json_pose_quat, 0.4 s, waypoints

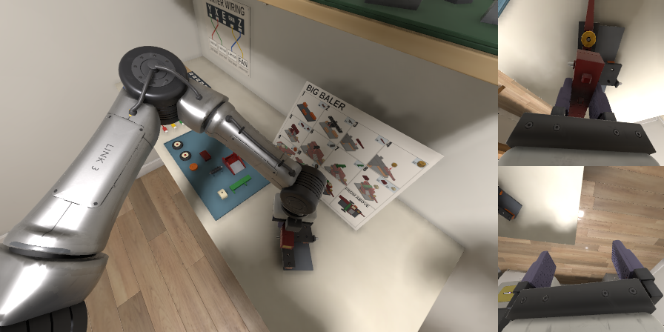R 317 -317 318, 0 0 -100, 0 -100 0, 94. L 429 51 106, 0 1 -100, 44 -90 -1, 29. Base. Head 34 54. Camera 221 41 603, 49 33 -81, 55 -83 0
{"right": {"position": [0.317, -0.317, 0.318], "rotation": [0.000, -1.000, 0.000, 0.000], "gripper": 0.094}, "left": {"position": [0.429, 0.051, 0.106], "rotation": [0.003, -0.974, -0.224, 0.001], "gripper": 0.029}, "base": [0.000, 0.000, 0.000], "head": [0.587, 0.941]}

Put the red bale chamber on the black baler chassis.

{"left": {"position": [0.415, 0.035, 0.078], "rotation": [0.003, -0.960, -0.278, 0.001], "gripper": 0.000}}
